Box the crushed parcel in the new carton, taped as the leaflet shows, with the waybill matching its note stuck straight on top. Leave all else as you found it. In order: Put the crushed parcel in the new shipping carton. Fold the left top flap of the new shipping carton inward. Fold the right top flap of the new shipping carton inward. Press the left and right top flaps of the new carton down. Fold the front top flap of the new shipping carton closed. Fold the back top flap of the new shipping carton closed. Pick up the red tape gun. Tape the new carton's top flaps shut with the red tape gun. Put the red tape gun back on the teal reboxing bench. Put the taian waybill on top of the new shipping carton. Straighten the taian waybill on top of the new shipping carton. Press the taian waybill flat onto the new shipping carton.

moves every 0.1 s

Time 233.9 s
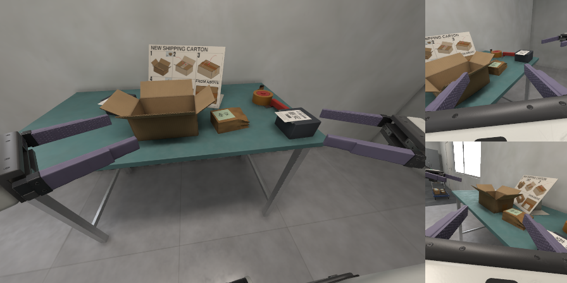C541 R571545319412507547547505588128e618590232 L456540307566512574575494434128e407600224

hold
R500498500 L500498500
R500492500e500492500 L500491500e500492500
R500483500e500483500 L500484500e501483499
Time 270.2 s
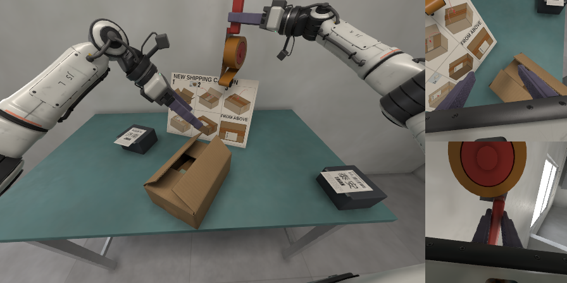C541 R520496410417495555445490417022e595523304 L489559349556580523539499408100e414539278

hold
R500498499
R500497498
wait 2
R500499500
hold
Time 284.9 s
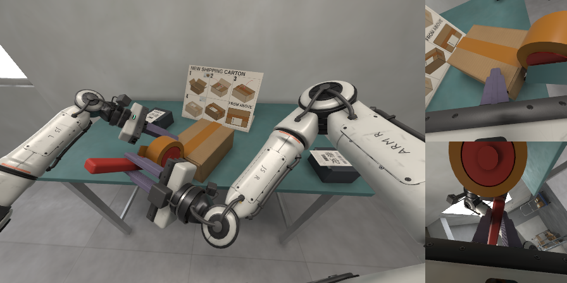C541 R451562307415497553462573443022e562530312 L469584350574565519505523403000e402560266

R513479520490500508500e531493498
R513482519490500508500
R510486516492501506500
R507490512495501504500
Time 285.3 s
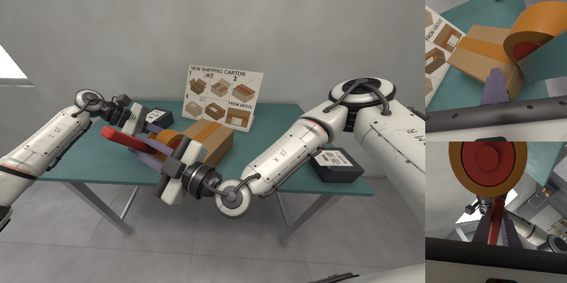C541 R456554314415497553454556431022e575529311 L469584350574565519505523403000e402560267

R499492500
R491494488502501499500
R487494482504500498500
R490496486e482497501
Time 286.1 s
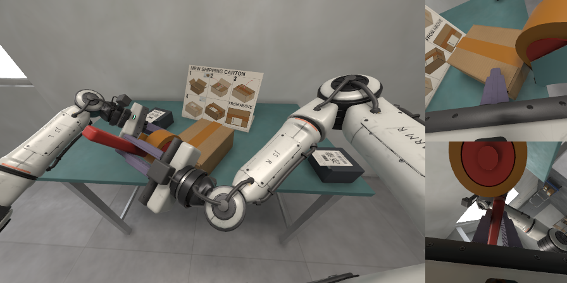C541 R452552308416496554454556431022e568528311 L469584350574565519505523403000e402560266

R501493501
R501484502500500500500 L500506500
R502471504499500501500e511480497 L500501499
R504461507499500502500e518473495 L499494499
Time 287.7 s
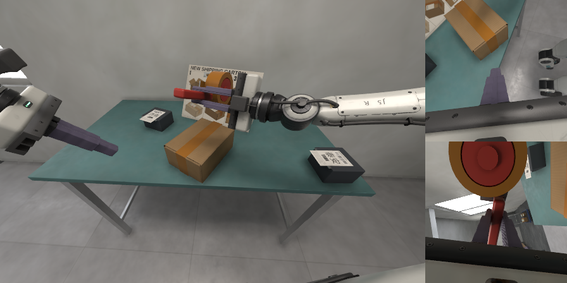C541 R493539348414507550488593466022e617518287 L439561309546584528545505411000e375545238

R546516509512497485500e530514470 L470486459492488506500
R544516505512497485500 L471486460492488506500
R541516500512496485500 L473488463493489506500
R538517496511495485500 L476489468494490505500
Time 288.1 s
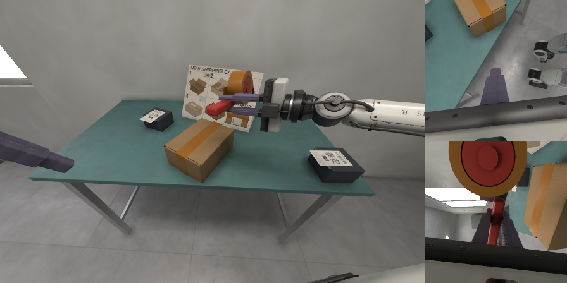C541 R512547349413518547511598483022e629526274 L427555293534590527560502420000e371538225

R536517493510494485500 L483492477495493503500
R534518491510493485500 L490495486497496502500
R533517492509493485500 L495498493
R532517494508493485500
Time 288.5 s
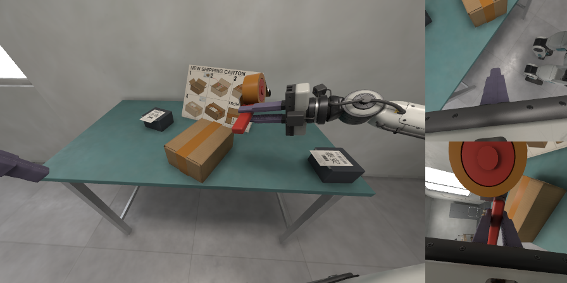C541 R527555345414532541534594498022e635531263 L423553287530592526564501424000e370536220

R530516497508493484500
R529516501507493483500 L500500501499500500500
R528514505506493483500
R528514507505493483500 L500500500
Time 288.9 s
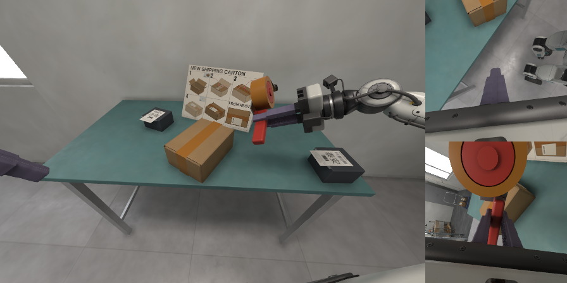C541 R540562346420550534556582510022e637533260 L423553288530592525564500423000e370536221

R527514509505494483500
R527513510505494483500
R527513510504494483500
R527513510503494483500
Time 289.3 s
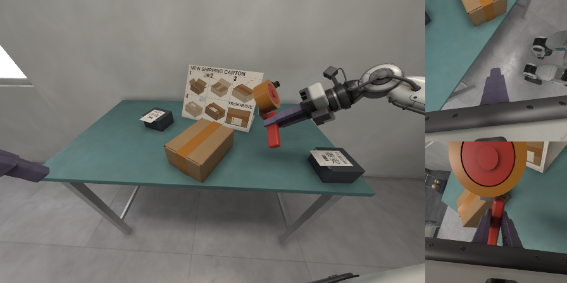C541 R552569350432568529574565520022e635530264 L423553288530592525564500423000e370536221

R527513509502493483500
R527512509501493483500
R526512508499494483500
R525512508497495483500
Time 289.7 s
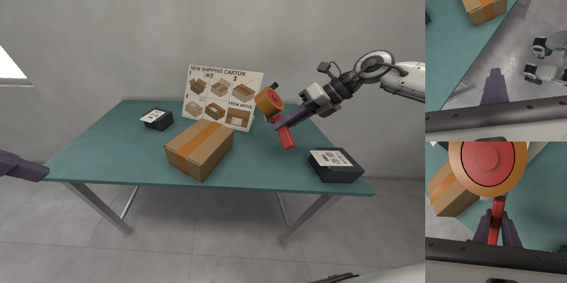C541 R564575354450584521585544527022e631526271 L423553288530592525564500423000e370536221

R525511507496495484500
R525510507496495484500
R525510507495495484500
R524509506495495484500e482486520
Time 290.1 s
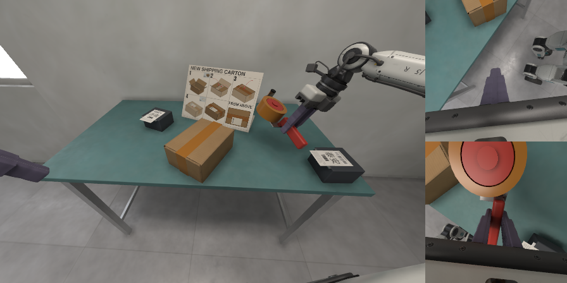C541 R575580357472595509592524531022e625521280 L423553287530592525564500423000e370536221

R524509506495495484500
R525508507496495484500
R524509507496495485500
R521507506496495487500
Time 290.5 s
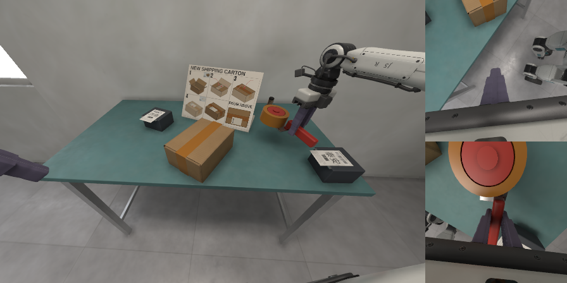C541 R586584359495600499593505537022e616516288 L423553288530592525564500423000e370536221

R515504504497497491500
R508501503499498495500
R504499501
hold
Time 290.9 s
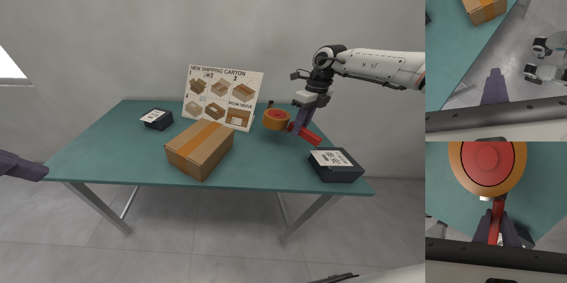C541 R590585360503600496592499540022e612516292 L423553288530592525564500423000e370536221

hold
hold
B501500499
B508500494
R499499501 B520500483
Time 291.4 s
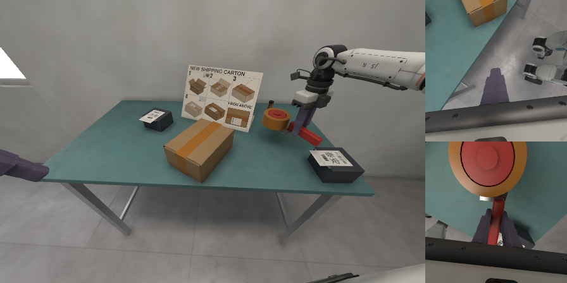C540 R590585360503600496592499540022e612516292 L423553288530592525564500423000e370536221

B534499471
R501501502 B546498461
L501500502 B555498454
B559498450
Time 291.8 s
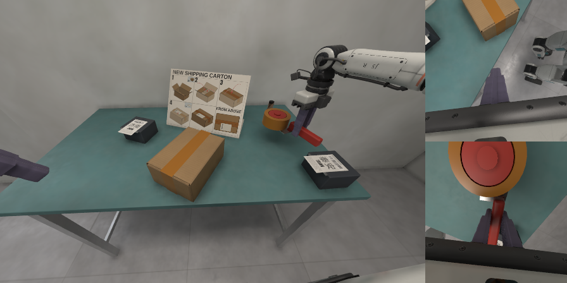C541 R590585360503600496592499540022e612516292 L423553288530592525564500423000e370536221

B559497450
B556497453
B548498459
L500500499 B538499467
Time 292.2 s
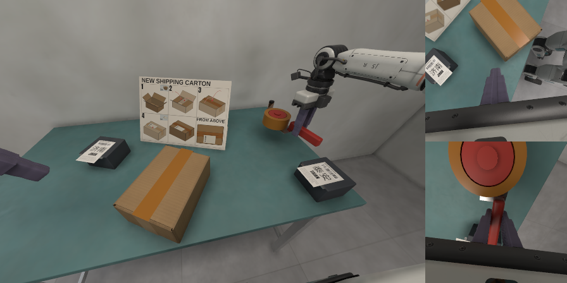C541 R590586360502600496592499540022e612516291 L423553288530592524564500423000e370536221

R499497499501500501500 B525499478
B511500490
R499497499 L499499497
hold
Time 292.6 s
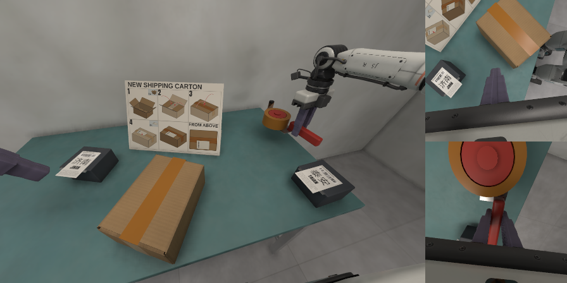C541 R590585360502600495592500540022e612516292 L423553288530592525564500423000e370536221

hold
hold
hold
hold
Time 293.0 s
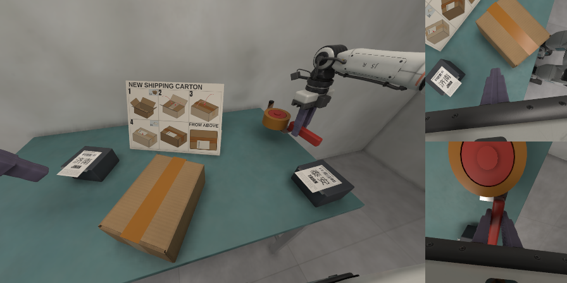C541 R590585360502600496592500540022e612516292 L423553287530592525564500423000e370536221

R499504500
R498512501
R497524503
R496532504
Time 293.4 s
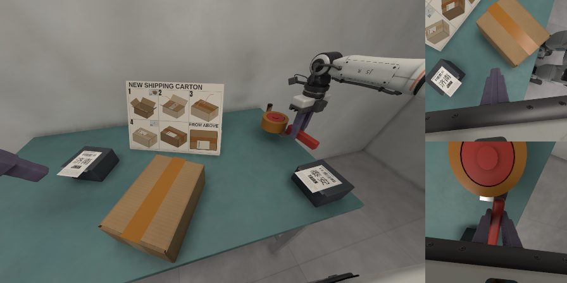C541 R589591361502600496592500540022e611518293 L423553287530592525564500423000e370536221

R497536502
R499534501
R500526501
R500517501
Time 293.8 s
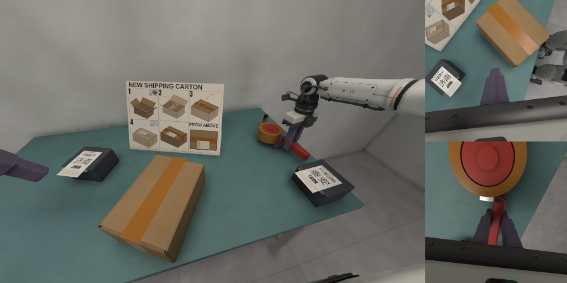C541 R588606361502600495592500540022e611524295 L423553287530592525564500423000e370536221

R499511500
R499509500500500501528
R500505500
hold
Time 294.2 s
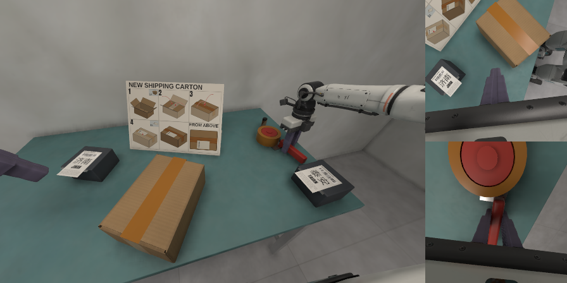C541 R588611362502600495592500540022e610526295 L423553287530592525564500423000e370536221

hold
R500499499500500500500
hold
hold
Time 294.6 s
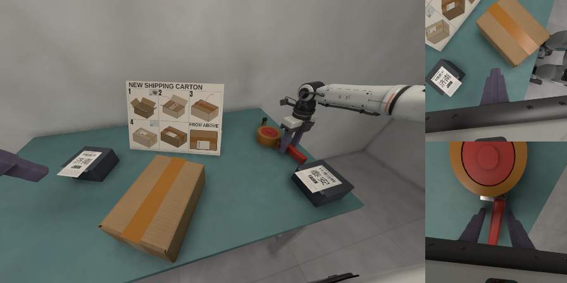C541 R588611361502600496592500540050e611526295 L423553287530592525564500423000e370536221

hold
hold
hold
R501500499
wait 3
